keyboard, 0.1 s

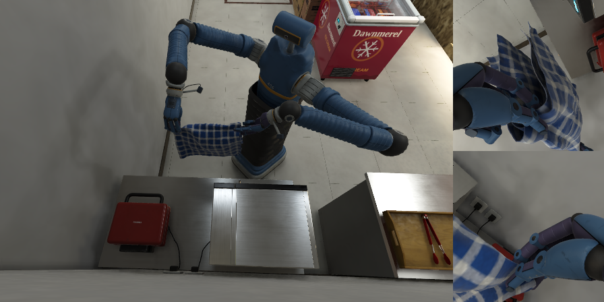R -218 794 544, -8 98 -15, -16 -17 -97, 0, tips 15 28 144, 25 43 143, 9 43 144, -10 42 138. L 45 788 535, -99 6 -14, -1 -95 -31, 0, tips 15 -37 144, 23 -50 141, 2 -44 141, -10 -35 58. Camera 2267, 0 88 48, 100 0 0

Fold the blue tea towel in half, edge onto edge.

R> x1
